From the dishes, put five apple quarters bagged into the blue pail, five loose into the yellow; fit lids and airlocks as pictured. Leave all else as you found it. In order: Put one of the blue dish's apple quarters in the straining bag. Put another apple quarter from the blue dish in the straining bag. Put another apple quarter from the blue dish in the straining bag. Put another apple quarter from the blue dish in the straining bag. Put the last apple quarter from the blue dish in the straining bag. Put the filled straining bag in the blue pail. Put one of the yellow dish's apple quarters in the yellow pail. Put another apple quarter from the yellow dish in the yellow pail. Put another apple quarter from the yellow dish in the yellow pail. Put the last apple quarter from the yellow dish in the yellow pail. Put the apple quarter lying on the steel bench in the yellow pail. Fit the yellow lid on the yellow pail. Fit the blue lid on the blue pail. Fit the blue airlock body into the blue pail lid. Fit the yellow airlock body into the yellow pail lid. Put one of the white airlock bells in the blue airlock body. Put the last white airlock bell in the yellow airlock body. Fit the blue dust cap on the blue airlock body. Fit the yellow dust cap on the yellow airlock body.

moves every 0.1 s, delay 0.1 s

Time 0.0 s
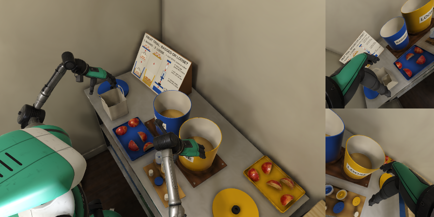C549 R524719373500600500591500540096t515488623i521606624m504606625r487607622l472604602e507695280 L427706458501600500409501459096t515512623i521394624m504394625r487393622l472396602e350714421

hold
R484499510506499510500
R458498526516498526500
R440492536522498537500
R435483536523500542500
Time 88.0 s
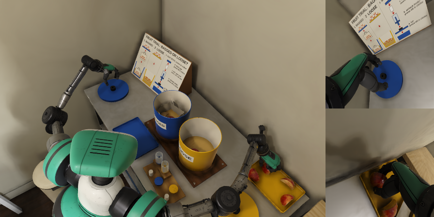C549 R631776393500600500593500462032t515523624i524570625m506570625r490540562l479540556e559731331 L423743514500600500440500420060t515491624i524416625m506416625r490460566l479460559e364736437

Rr500500497l500500498
R500497500
R499485500501499500500t502518496r500501497l500500498
R496471501501498500500
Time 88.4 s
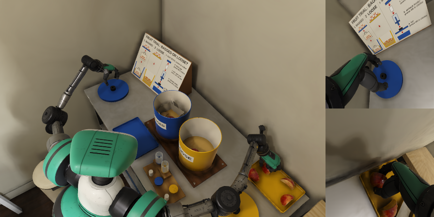C549 R631776393500600500593500462032t515522624i524570625m507570625r490540559l479540554e559731331 L423743514500600500440500420060t515491624i524416625m506416625r490460566l479460559e364736437

R482459503501493501500
R467454506500487502500r499501499l500501498
R457453507500484503500
R454454508501483504500e503485481
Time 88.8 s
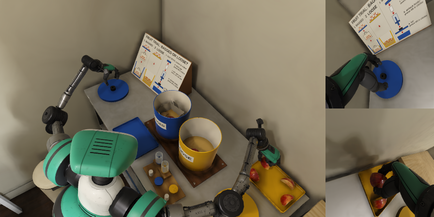C549 R623761394499600501596501472032t515522624i524570625m507570625r490541557l479541552e561726325 L423743514500600500440500420060t515491624i524416625m506416625r490460566l479460559e364736437

R453454509501482504500r500501499
R453454509500481504500
R453454509500481504500
R452454510500482504500
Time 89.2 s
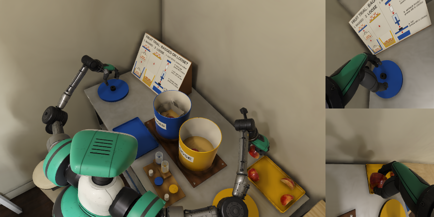C549 R604742398495600501600505497032t515522624i524570625m507570625r490542556l478541551e561721319 L423743514500600500440500420060t515491624i524416625m506416625r490460566l479460559e364736437

R450456510499482504500e497483507
R448460511499481504500e496479507
R444468512499480504500e495474503
R440476512499480504500e493471501 Le500500500
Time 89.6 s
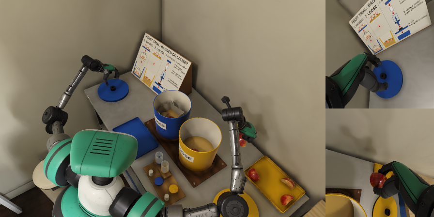C549 R583724401491600498597509523032t515522624i524570625m507570625r490542556l478541551e560714321 L423743514500600500440500420060t515491624i524416625m506416625r490460566l479460559e364737437

R437486512499481504500e492472501
R436495513499482504500e494482505
R442506512498483504500e496493511
R451514511498484503500e499501508
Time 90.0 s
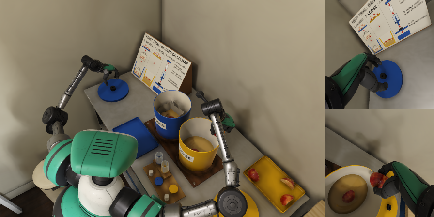C549 R557718406488599493586514548032t515522624i524570625m507570625r490542556l478541551e558704322 L423743514500600500440500420060t515491624i524416625m506416625r490460566l479460559e364737437

R470532506499490502500e503511503
R489544503e507517494
R500552500500499501500e507521490
R501552500e506520492
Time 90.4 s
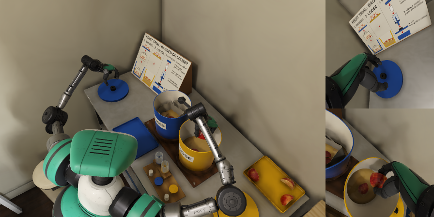C549 R543729409487599490578516561032t515522624i524570625m507570625r490542556l478541551e558707323 L423743514500600500440500420060t515491624i524416625m506416625r490460566l479460559e364737437

R500543500
R499534499
R499517500t503518496r500501500
R500506500
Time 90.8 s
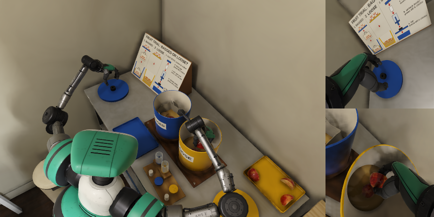C549 R543748409487599490577517561032t515522624i524570625m507570625r490542556l478541551e561715320 L423743514500600500440500420060t515491624i524416625m506416625r490460566l479460559e364737438

hold
hold
Rt502514497i499493498m499494498
Rt500505499i500497499m500498499
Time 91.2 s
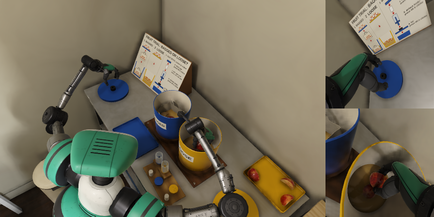C549 R543750409487599490577517561032t516522624i524570625m507570625r490543556l478541551e561715320 L423743514500600500440500420060t515491624i524416625m506416625r490460566l479460559e364737437

R500498499t500499500i500501500m500501500
R500495499t500499500i500501500m500501500
R500483500t500498500i500502500m500502500
R500468500t500498500i500502500m500502500
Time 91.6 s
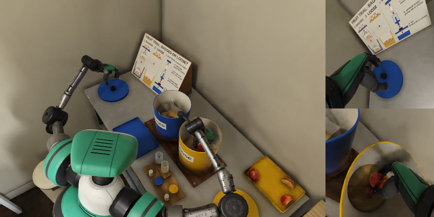C549 R543749409487599490577517561036t515520625i524571625m507571625r490543556l478541551e561715320 L423743514500600500440500420060t515491624i524416625m506416625r490460566l479460559e364737438

R499450500t500495500i500506500m500506500r500499501l500499501
R500438500t500494500i500507500m500507500r500498504l501497503e493475511
R505436497500502500500r500499503l500499504e491473508
R514443493501504499500t500498500i499503500r500499507l500499503e491472501
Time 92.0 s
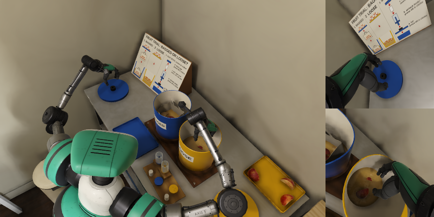C549 R544730409487599490577517561045t515516625i524577625m507576625r490542557l478540552e559708323 L423743514500600500440500420060t515491624i524416625m506416625r490460566l479460559e364737437

R534466486501506498500r500499505l500500505e496483488
R553485480502508497500e502496476
R561505476502509497500r500500502l501500504e507511473
R560516476502509497500r500500502e507515472
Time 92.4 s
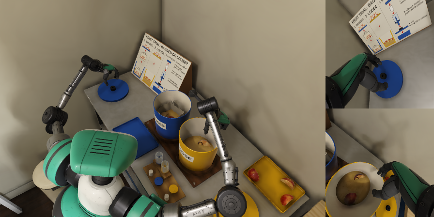C549 R557714404488599493583514555050t515514625i523579625m507579625r490540564l478539557e557701319 L423743514500600500440500420060t515491624i524416625m506416625r490460566l479460559e364737437

R555529478501509497500
R550539480501509496500
R546547482501508496500
R543549482501508496500
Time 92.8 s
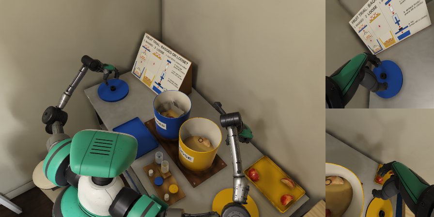C549 R581725395492600496590509544050t515514625i523579625m507579625r490540566l479539559e560709308 L423743514500600500440500420060t515491624i524416625m506416625r490460566l479460559e364737437

R542550483501508497500
R541550483502508496500
R541550483501509496500
R539548484501508496500
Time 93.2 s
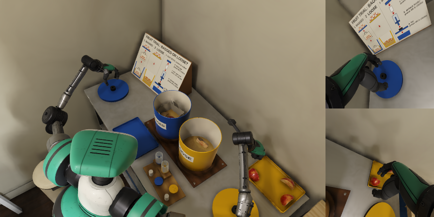C549 R599746388496600499594504533050t515514625i523579625m507579625r490540566l479539559e561718299 L423743514500600500440500420060t515491624i524416625m506416625r490460566l479460559e364736437

R532539487501506497500
R523528490501505498500
R512513496
R504504499
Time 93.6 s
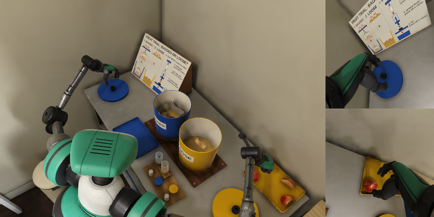C549 R613763383499600500597501524050t515514625i523579625m507579625r490540566l479539559e561723296 L423743514500600500440500420060t515491624i524416625m506416625r490460566l479460559e364736437

hold
hold
hold
hold
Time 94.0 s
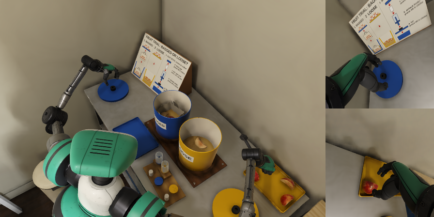C549 R614764383500600500597500523050t515514625i523579625m507579625r490540566l479539559e561723296 L423743514500600500440500420060t515491624i524416625m506416625r490460566l479460559e364736437

hold
hold
hold
hold
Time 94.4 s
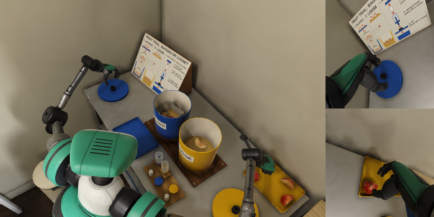C549 R614764383500600500597500523050t515514625i523579625m507579625r490540566l479539559e561723296 L423743514500600500440500420060t515491624i524416625m506416625r490460566l479460559e364736437

hold
hold
R495510497500500499500
R492520496
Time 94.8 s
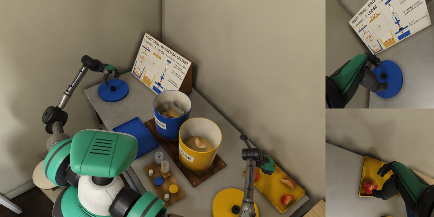C549 R614764383500600500597500523050t515514625i523579625m507579625r490540566l479539559e561723296 L423743514500600500440500420060t515491624i524416625m506416625r490460566l479460559e364736437

R496523497
R503518499
R505516500
R505514501
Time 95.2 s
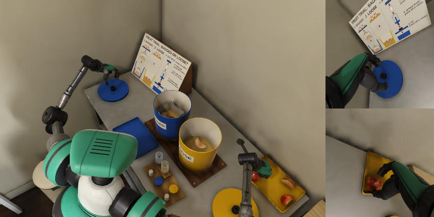C549 R613772382500600500597500523050t515514625i523579625m507579625r490540566l479539559e560725295 L423743514500600500440500420060t515491624i524416625m506416625r490460566l479460559e364736437

hold
R501503500
hold
hold
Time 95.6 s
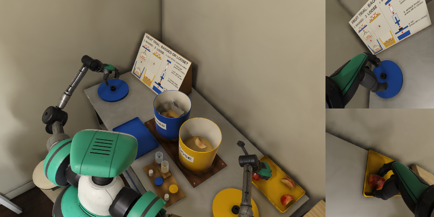C549 R614776382500600500597500523050t515514625i523579625m507579625r490540566l479539559e561726295 L423743514500600500440500420060t515491624i524416625m506416625r490460566l479460559e364736437

hold
Rt500503500i500497500m500497500
Rt500508500i500492500m500492500
Rt500512500i500488500m500488500
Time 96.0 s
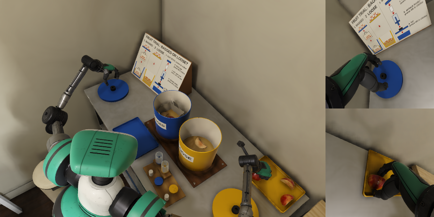C549 R614776382500600500597500523049t515515625i523579625m507579625r490540566l479539559e561726295 L423743514500600500440500420060t515491624i524416625m506416625r490460566l479460559e364736437

Rt500512500i500488500m500488500
Rt500511500i500488500m500491500
Rt500503499i500500499m500498499
Rt500510497i499499499m499496498r500500498l500500498
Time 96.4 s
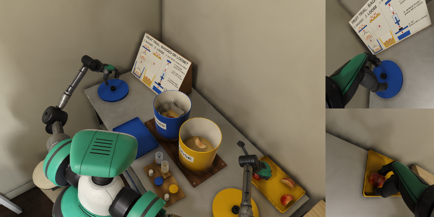C549 R614776382501600500597499523032t516522625i524568626m507570626r490540566l479539559e561726295 L423743514500600500440500420060t515491624i524416625m506416625r490460566l479460559e364736437

Rt501517495i499496498m499493496r500500497
Rt501518495i499494498l501500497
Rt501518496i499491498m500490497r500500497
Rt500517496r500500497l501501498
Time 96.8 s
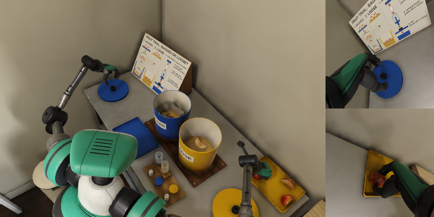C549 R614776382500600500597500523031t516524624i523569625m506570625r490540563l479539557e561726295 L423743514500600500440500420060t515491624i524416625m506416625r490460566l479460559e364737437

Rm500489497l500500498
Rr500500497l500500498
R499497500
R499484500r500501497l500501498e500493500
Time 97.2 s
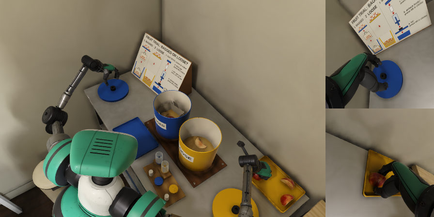C549 R614776382500600500597500523030t516523624i523568625m507570625r490540560l479540555e561726295 L423743514500600500440500420060t515491624i524416625m506416625r490460566l479460559e364736437

R495468500500498500500
R480455501500493502500
R464451500499487503500i500493498r499501498l500501498
R455449500499483503500
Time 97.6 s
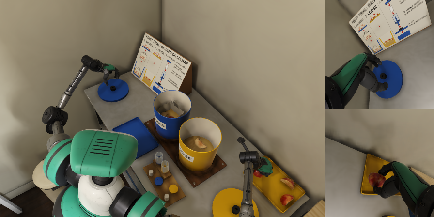C549 R611765382500600500596500527030t516523624i523568625m507569625r491541558l479540553e560723294 L423743514500600500440500420060t515491624i524416625m506416625r490460566l479460559e364737437

R452449501498482504500
R451449501498482504500m499490497r500502499
R451449501498482504500
R451450501498482504500e500486506
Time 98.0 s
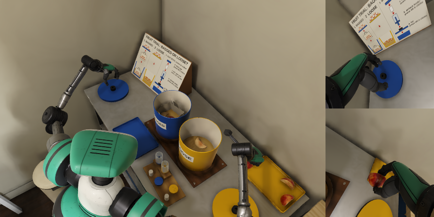C549 R591744382497600498587504550030t516523624i524568625m507570626r490542556l478541551e559720290 L423743514500600500440500420060t515491624i524416625m506416625r490460566l479460559e364737437

R450451504498481504500e500482511
R447456511497480504500e501480520
R444464520497480504500e502480528
R445477532496480504500e502481537
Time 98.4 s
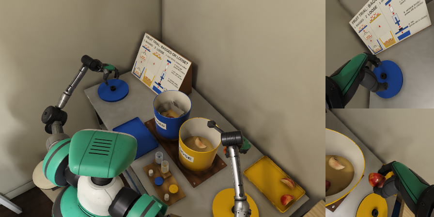C549 R570724383494600493570509571030t516523624i524568625m506570626r490543556l478541551e559713294 L423742514500600501440500420060t515491624i524416625m506416625r490460566l479460559e364736437

R445486542497480503500i499491498m500493497e500480543
R445498547497481503500e498483547
R451507544497482502500t501508497i499495499m500496499
R470526528498488502500t501504499i499496500m500496500
